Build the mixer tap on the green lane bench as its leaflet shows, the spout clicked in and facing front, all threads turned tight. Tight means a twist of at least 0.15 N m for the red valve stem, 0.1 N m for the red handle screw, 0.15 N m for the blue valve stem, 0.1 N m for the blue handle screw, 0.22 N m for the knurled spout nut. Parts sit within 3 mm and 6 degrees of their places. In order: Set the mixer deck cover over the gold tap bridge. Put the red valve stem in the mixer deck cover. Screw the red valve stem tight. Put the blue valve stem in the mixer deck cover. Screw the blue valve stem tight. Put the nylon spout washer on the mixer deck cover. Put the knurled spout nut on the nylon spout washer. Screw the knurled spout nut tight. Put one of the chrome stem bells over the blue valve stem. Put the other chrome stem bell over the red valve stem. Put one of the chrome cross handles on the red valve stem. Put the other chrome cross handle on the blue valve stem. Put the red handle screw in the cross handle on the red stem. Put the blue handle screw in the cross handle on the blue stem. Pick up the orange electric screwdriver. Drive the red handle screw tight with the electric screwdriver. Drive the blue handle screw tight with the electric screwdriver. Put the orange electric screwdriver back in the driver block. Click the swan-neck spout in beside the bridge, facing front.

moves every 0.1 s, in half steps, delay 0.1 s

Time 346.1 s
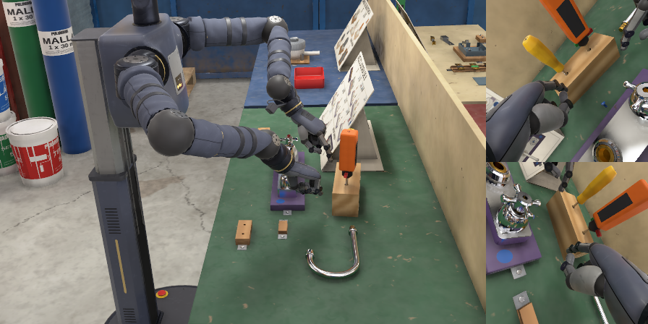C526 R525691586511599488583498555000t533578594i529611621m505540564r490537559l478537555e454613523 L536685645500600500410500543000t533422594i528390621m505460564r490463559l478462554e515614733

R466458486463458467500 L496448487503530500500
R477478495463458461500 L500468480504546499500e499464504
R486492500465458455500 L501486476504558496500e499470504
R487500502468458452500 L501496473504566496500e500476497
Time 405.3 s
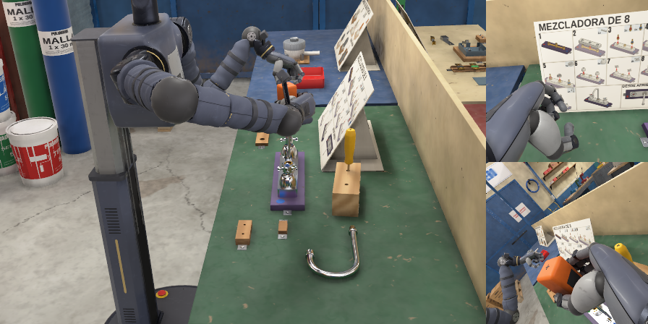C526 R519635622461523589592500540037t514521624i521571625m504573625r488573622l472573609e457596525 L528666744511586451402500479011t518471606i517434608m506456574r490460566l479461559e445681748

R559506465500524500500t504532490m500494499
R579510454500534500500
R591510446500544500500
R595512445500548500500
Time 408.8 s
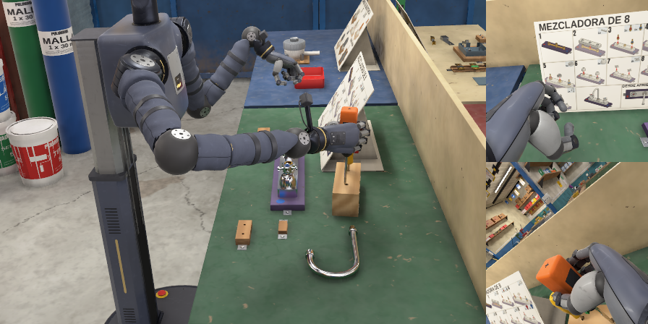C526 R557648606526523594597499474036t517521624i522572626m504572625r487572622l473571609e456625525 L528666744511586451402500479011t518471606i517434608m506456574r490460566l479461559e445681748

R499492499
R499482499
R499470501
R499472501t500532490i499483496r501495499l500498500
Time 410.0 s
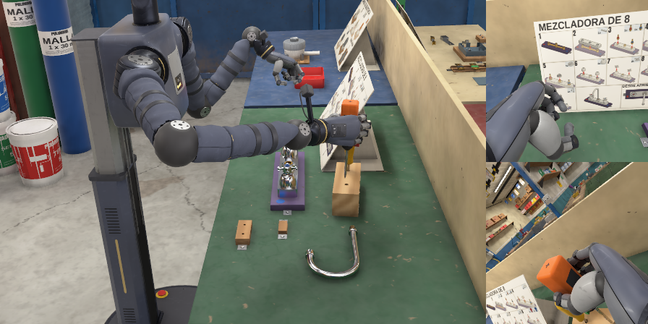C526 R558643605526523594596500474036t516521624i521572626m504572625r487572622l472571609e456620524 L528666744511586451402500479011t518471606i517434608m506456574r490460566l479461559e445681748

R531492468
R533494463
R532496464
R524496473
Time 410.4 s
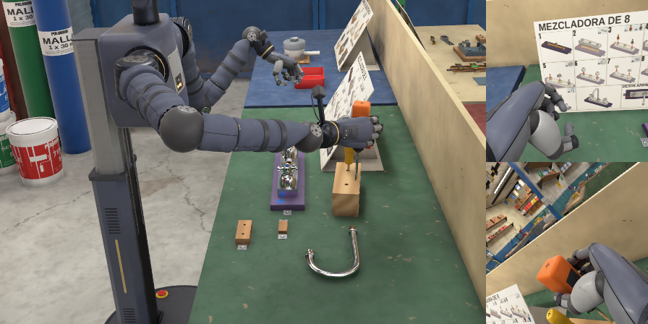C526 R565642598525523594597500474036t516521624i521572626m504572625r487572622l472571609e460612525 L529666744511586451402500479011t518471606i517434608m506456574r490460566l479461559e445681748

R514496483
R504498493
hold
hold
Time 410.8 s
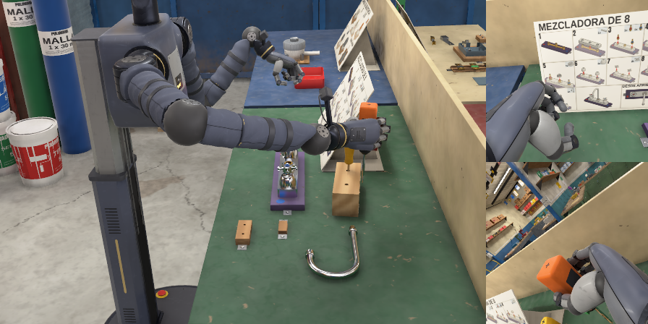C526 R567642595525523594597500474036t516521624i521572626m504572625r487572622l472571609e462609526 L529666744510586451402500479011t518471606i517434608m506457574r490460566l479461559e445681748

R492500509t500532489
R483504520
R474506536
R467510546
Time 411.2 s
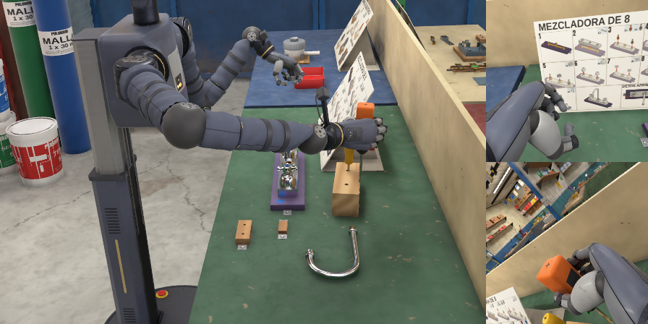C526 R565643597526523594596500474036t516521624i521572626m504572625r487572622l472571609e461611526 L529666744510586451402500479011t518471606i517434608m506457574r490460566l479461559e445681748

R467516543
R472520531
R483520517
R493520507
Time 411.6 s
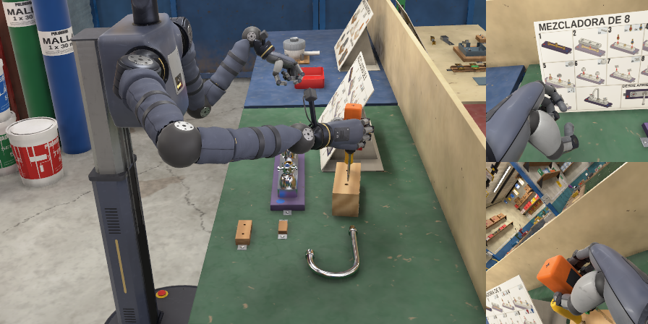C526 R559646605526523594596500474036t516521624i521572626m504573625r487572622l472571609e457621525 L528666744510586451402500479011t518471606i517434608m506457574r490460566l479461559e445681748

R500514503
R499510501
hold
Rt499531489i500482495l501497500
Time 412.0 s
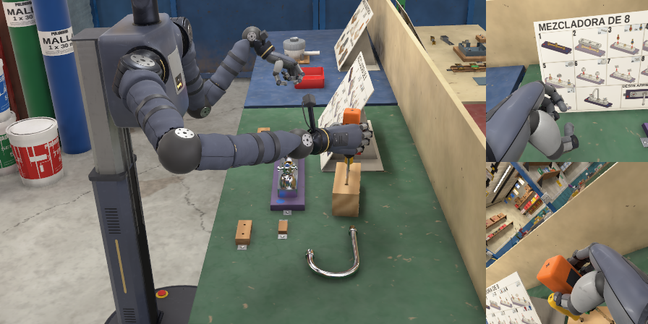C526 R559650606526523594596500474036t516521624i521572626m504573625r487572622l472571609e457625526 L529666744510586451402500479011t518471606i518434608m506456574r490460566l479461559e445681748

R500496500
hold
hold
hold
R497510500
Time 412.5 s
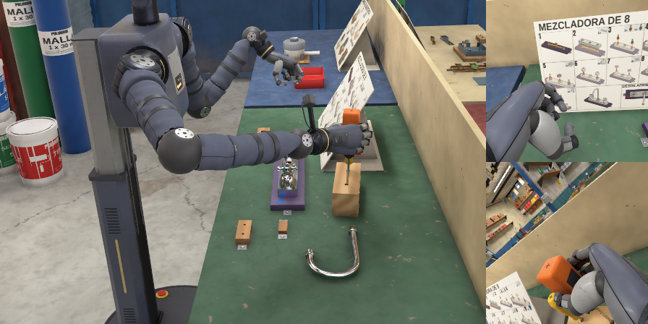C526 R559650606526523594596500474036t515521624i521572626m504572625r487572622l472571609e457625526 L529666744510586451402500479011t518471606i517434608m506457574r490460566l479461559e445681748

R497522500
R496540499
R496560499
R494574497t501532490i499481495m500493498l499498500
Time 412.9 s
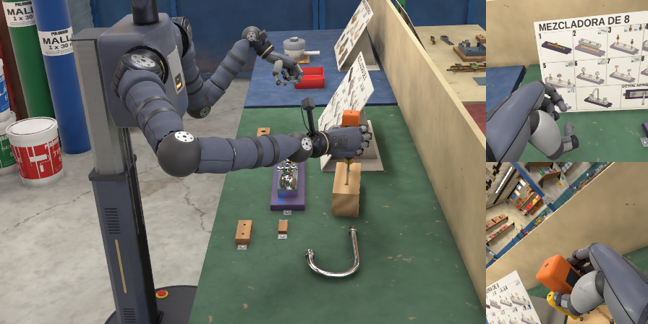C526 R559651606526521594597498474036t517521624i522572626m504572625r487572622l473571609e457627526 L528666744511586451402500479011t518471606i517434608m506456574r490460566l479461559e445681748

R497580494
R503526497t502532489i499482495l501497500
R497512500
R496504501
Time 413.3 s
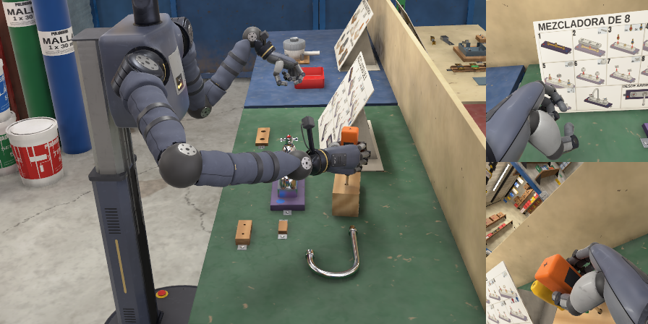C526 R558663606525522594597500474036t519521624i521572625m504572625r487572622l472571609e456634528 L529666744510586451402500479011t518471606i517434608m506456574r490460566l479461559e446681748

hold
hold
hold
hold
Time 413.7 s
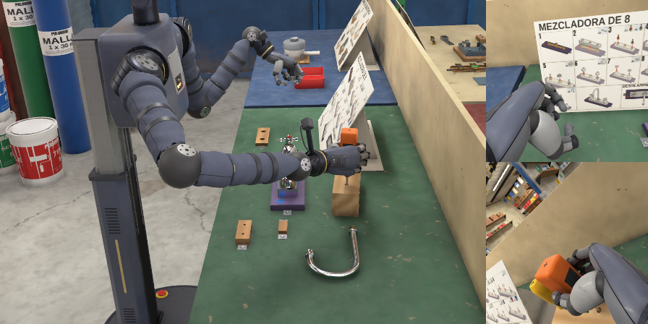C526 R558664606526523594596500474036t519521624i521572625m504572625r487572622l472571609e456634528 L529666744510586451402500479011t518471606i517434608m506456574r490460566l479461559e445681748

Lt500503504i499496505
Lt500513514i497484515
Lt501525518i498470516
Lt500533512i499467508
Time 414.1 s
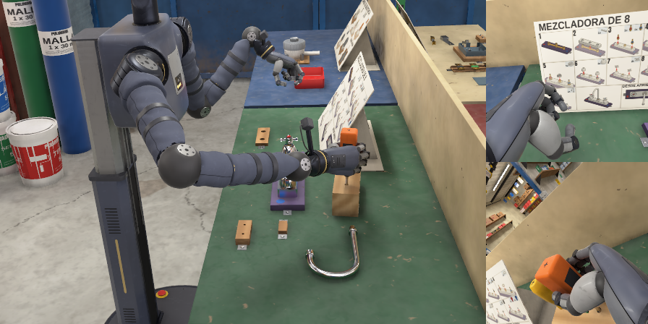C526 R558664606526523594596500474036t519521624i521572625m504572625r487572622l472571609e456634528 L529666744510586451402500479018t518475612i516428616m506456574r490460566l479461559e445681748

Lt498528503
Rt502533490l502498500 Lt497516499i500490499
Lt497507499
Lt499503499
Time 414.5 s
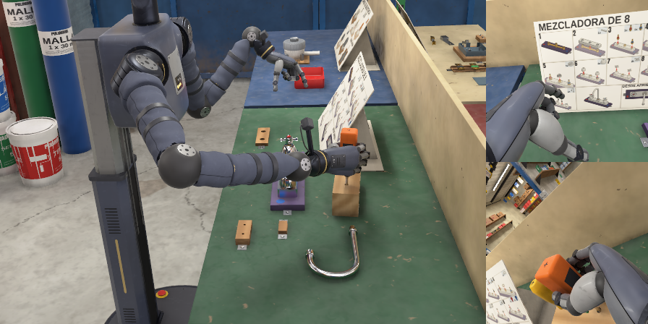C526 R558664606526523594596500474036t519521624i521572625m504572625r487572622l472571609e456634528 L529666744510586451402500479069t516510624i515395624m506456574r490460566l479461559e445681748

hold
Rt502533489l501499500
hold
hold
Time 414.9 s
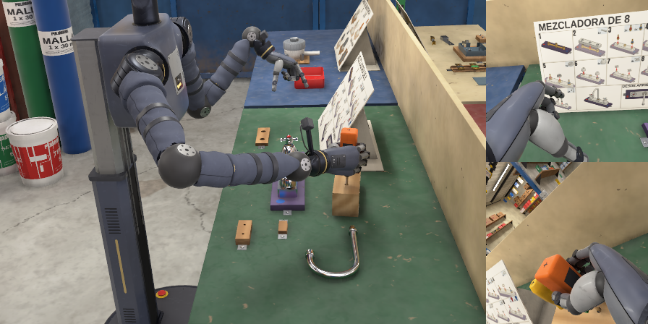C526 R558664606526523594596500474036t519521624i521572625m504572625r487572622l473571609e456634528 L529666744510586451402500479072t515513623i515395624m506456574r490460566l479461559e445681748

hold
hold
hold
hold
hold
Rt503533489l500499499
hold
hold
hold
hold
hold
hold
hold
hold
hold
Rt504533489l500498500
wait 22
Rt504533488i499483496m500494498l501498500
hold
hold
hold
hold
hold
hold
hold
hold
R499498501500500503500
hold
